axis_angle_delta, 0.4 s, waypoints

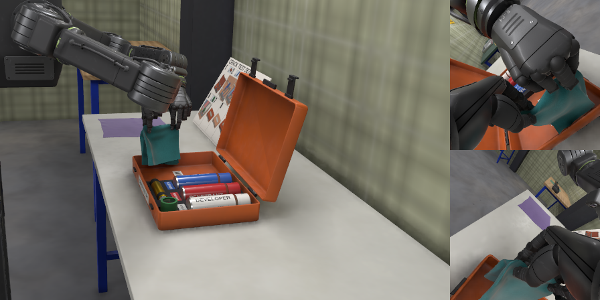R 365 -5 144, 0 2 -100, -1 100 2, 0, tips 13 23 104, 20 36 103, 5 36 104, -8 36 47, -18 35 42. L 446 -5 144, 0 -2 -100, -1 100 -2, 0, tips 13 -28 105, 21 -39 105, 5 -39 105, -8 -36 47, -18 -35 42. Base. Camera 83 -1526 607, 31 89 -32, 95 -31 5

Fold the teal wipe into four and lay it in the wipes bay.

right position: 0.0 -2.3 -5.1; rotation: 1.00 -0.02 0.01 6.6; thumb: 0.2 2.2 -0.7; index: -0.4 -0.7 -0.4; middle: -0.1 -0.9 -0.5; ring: 0.0 -0.1 0.0; little: 0.1 -0.1 0.1
left position: 0.0 -2.3 -5.1; rotation: 1.00 -0.02 -0.01 6.6; thumb: 0.2 -2.6 -1.1; index: -0.6 1.2 -0.6; middle: -0.2 1.1 -0.7; ring: 0.0 0.0 0.0; little: 0.0 0.0 0.0
base: 0.0 0.0 0.0
